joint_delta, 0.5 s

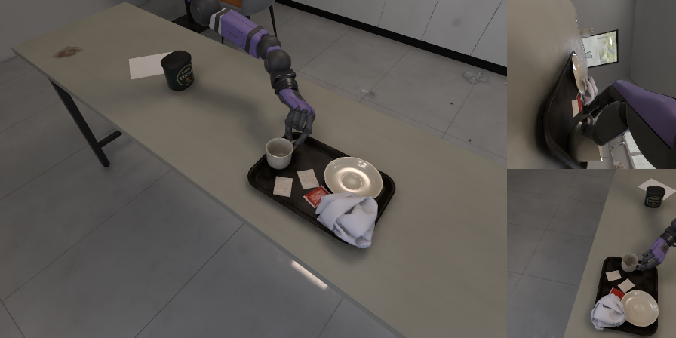R joints -4 4 81 38 -17 -38, 538 -143 853, 26 -66 -70, 94 0 35, 15, tips 15 31 122, 24 60 122, 7 62 123, -9 31 78, -18 32 71. Torso joints 354. Base. Camera 840 -666 1449, -42 48 -77, 76 65 -1

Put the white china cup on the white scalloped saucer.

R500500501501500500485t500507500i500493498m500490500r500500500l500501501 B500500500
